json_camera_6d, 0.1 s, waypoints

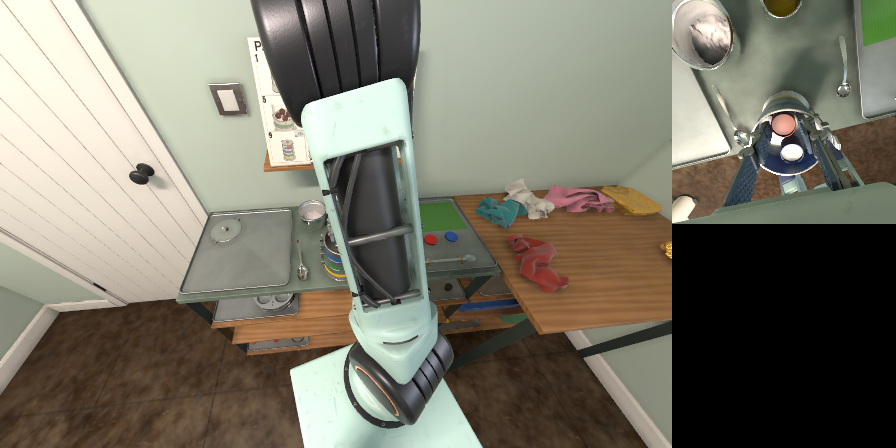R 19 32 711, 0 67 74, 100 -7 6, 45. Base. Head -20 48. Camera 688, 0 -67 -74
{"arm": {"position": [0.019, 0.032, 0.711], "rotation": [-0.090, -0.739, 0.668, 0.996, -0.068, 0.059], "gripper": 0.045}, "base": [0.000, 0.000, 0.000], "head": [-0.349, 0.839]}

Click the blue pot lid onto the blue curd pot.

{"arm": {"position": [0.026, -0.008, 0.668], "rotation": [-0.091, -0.741, 0.666, 0.996, -0.073, 0.054], "gripper": 0.048}, "base": [0.000, 0.000, 0.000], "head": [-0.341, 0.835]}
